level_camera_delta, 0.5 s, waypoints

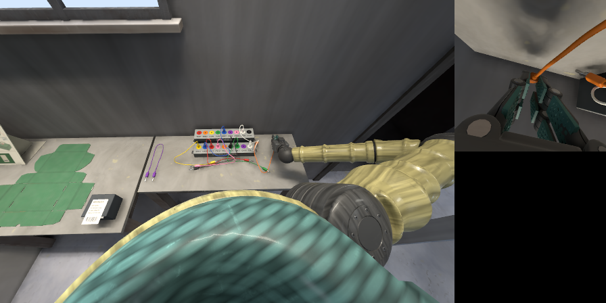R 312 762 642, 2 49 87, -100 -1 3, 13. Base. Head -30 54. Camera 835, 0 81 58, 100 0 0

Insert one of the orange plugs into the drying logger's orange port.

R652402431476447494487 B500500500 E501499
